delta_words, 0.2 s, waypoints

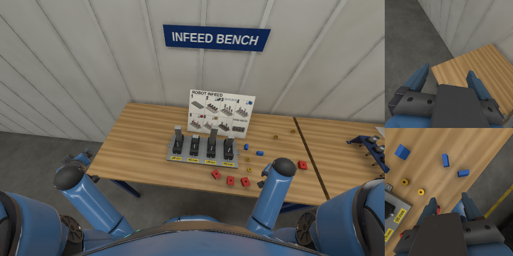R 398 731 227, 23 97 10, 63 -7 -77, 62. L -517 586 274, -56 60 57, 68 -5 73, 94. Base. Camera 851, 0 79 61, 100 0 0

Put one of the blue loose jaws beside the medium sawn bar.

R right 50 down 20 near 17 tipaway 2 cw 1 tipleft 2 L right 0 tipaway 0 B500500500
